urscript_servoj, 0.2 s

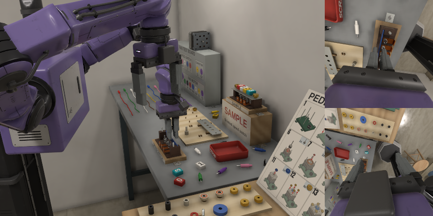R joints 155 54 53 110 87 121 -126, 410 -246 313, 1 0 -100, -76 -65 0, 94. L joints 117 24 59 109 88 77 -20, 433 52 67, 0 0 -100, -95 -30 0, 13. Torso joints 698. Base. Camera 442 -968 545, -3 94 -35, 100 1 -6
servoj([2.7109, 0.9474, 0.9281, 1.9191, 1.5103, 2.1122, -2.1910]) # right
rq_move(0) # right
servoj([2.0489, 0.4169, 1.0300, 1.9025, 1.5325, 1.3440, -0.3552]) # left
rq_move(220) # left
set_torso([0.698])
set_base([0.000, 0.000, 0.0000])

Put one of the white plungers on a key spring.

servoj([2.7103, 0.9445, 0.9302, 1.9194, 1.5119, 2.1118, -2.1881]) # right
servoj([2.1225, 0.5158, 1.0217, 1.9642, 1.5491, 1.3936, -0.4228]) # left
set_base([0.000, 0.000, 0.0004])
